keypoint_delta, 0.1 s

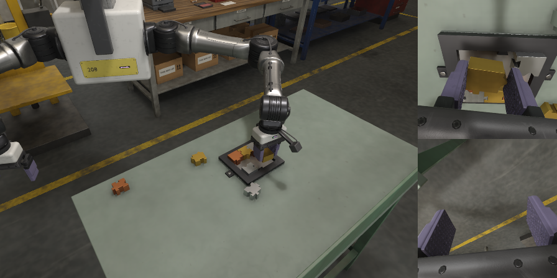R -555 591 530, 0 100 0, -99 0 -16, 94. L 185 622 658, 0 100 0, -89 0 -47, 48. Base. Camera 690, 0 65 76, 100 0 0

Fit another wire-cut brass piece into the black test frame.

R500500499 L514501511513500499487500504 B500500500
